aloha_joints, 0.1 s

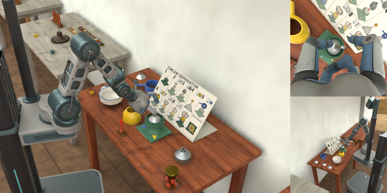R joints 70 -88 19 137 -2 -16 83, 529 -6 151, 60 24 -77, 42 -91 5, 48, tips 0 -34 157, 52 0 157, 0 32 158, 23 0 98. Torso joints 553. Base. Camera 197 -1358 1216, 18 80 -58, 98 -22 0
[1.215, -1.537, 0.340, 2.384, -0.037, -0.279, 1.444, 0.30, 0.000, -0.034, 0.157, 0.052, 0.000, 0.157, 0.000, 0.032, 0.158, 0.023, 0.000, 0.098, 0.553, 0.000, 0.000, 0.000]

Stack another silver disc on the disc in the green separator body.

[1.386, -1.748, 0.231, 2.370, -0.026, -0.145, 1.459, 0.30, 0.000, -0.034, 0.156, 0.052, 0.000, 0.157, 0.000, 0.032, 0.158, 0.023, 0.000, 0.099, 0.553, 0.000, 0.000, 0.000]
